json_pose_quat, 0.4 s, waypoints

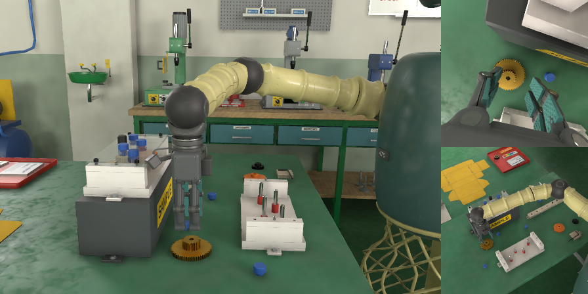R 758 265 926, -2 0 -100, -12 -99 1, 57. Base. Camera 761 1029 1271, -9 -97 -25, -100 8 2
{"arm": {"position": [0.758, 0.265, 0.926], "rotation": [0.002, 0.998, -0.061, -0.008], "gripper": 0.057}, "base": [0.000, 0.000, 0.000]}

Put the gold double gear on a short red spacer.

{"arm": {"position": [0.767, 0.275, 0.922], "rotation": [0.000, 0.998, -0.061, -0.001]}}
